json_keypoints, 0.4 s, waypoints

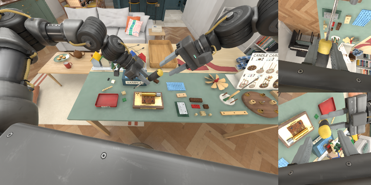R 451 -51 411, 0 67 -75, 0 75 67, 56. L 451 27 328, 0 -71 -71, 100 0 0, 26. Base. Head 10 54. Camera 122 13 671, 57 10 -81, 17 -98 0
{"right": {"points": [450.4, -131.0, 500.7, 450.6, -79.4, 386.0, 451.0, -23.0, 436.2]}, "left": {"points": [450.4, 111.4, 412.6, 474.0, 26.6, 327.8, 427.6, 26.5, 327.7]}, "base": [0.0, 0.0, 0.000], "head": [0.175, 0.950]}

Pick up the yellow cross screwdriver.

{"right": {"points": [450.4, -74.7, 438.3, 450.6, -23.1, 323.6, 450.9, 33.3, 373.8]}, "left": {"points": [450.5, 111.6, 412.6, 460.9, 26.8, 327.8, 440.9, 26.8, 327.7]}, "base": [0.1, 0.0, 0.000], "head": [0.172, 0.949]}
